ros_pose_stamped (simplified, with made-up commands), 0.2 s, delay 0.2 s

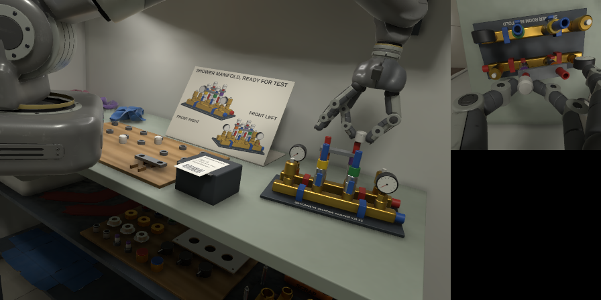R 753 10 185, -8 -1 -100, -60 80 4, 18, tips 0 -23 175, 30 95 176, 0 19 177, -30 100 175. Camera 172 -561 330, 36 88 -30, 93 -34 12
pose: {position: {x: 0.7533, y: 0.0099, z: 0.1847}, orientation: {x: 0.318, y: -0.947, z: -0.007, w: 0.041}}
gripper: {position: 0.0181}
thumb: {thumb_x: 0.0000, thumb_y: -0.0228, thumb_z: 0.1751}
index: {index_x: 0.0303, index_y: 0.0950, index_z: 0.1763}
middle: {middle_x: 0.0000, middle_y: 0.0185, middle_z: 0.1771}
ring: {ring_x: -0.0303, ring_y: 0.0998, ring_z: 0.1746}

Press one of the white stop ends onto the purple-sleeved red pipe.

pose: {position: {x: 0.7532, y: 0.0101, z: 0.1746}, orientation: {x: 0.318, y: -0.947, z: -0.007, w: 0.040}}
gripper: {position: 0.0029}
thumb: {thumb_x: 0.0000, thumb_y: -0.0083, thumb_z: 0.1699}
index: {index_x: 0.0303, index_y: 0.0950, index_z: 0.1764}
middle: {middle_x: 0.0000, middle_y: -0.0037, middle_z: 0.1680}
ring: {ring_x: -0.0303, ring_y: 0.0995, ring_z: 0.1748}
